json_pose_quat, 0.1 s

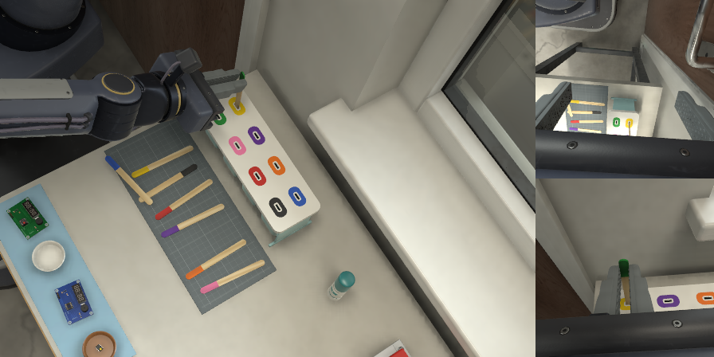R 400 321 180, 0 88 -47, 100 0 0, 9. L 203 305 299, 0 0 -100, 0 100 0, 110. Camera 830 -32 1171, -25 29 -92, 53 84 12
{"right": {"position": [0.400, 0.321, 0.180], "rotation": [0.365, -0.606, -0.606, -0.363], "gripper": 0.009}, "left": {"position": [0.203, 0.305, 0.299], "rotation": [0.001, 0.000, -1.000, 0.001], "gripper": 0.110}}

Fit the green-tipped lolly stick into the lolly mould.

{"right": {"position": [0.400, 0.321, 0.179], "gripper": 0.000}, "left": {"rotation": [0.000, 0.000, -1.000, 0.000]}}
